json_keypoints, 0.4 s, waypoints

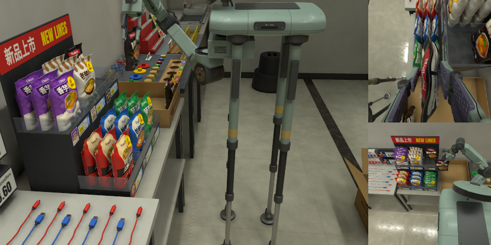R 537 179 1229, 2 49 -87, 100 0 2, 39. Base. Camera 122 1597 1568, 13 -88 -46, -99 -13 -3
{"arm": {"points": [534.6, 119.8, 1333.4, 507.1, 179.0, 1228.5, 566.4, 179.2, 1229.8]}, "base": [0.0, 0.0, 0.000]}

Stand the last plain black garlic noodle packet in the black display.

{"arm": {"points": [650.9, 226.6, 1359.9, 628.4, 286.8, 1254.8, 684.3, 286.8, 1257.7]}}
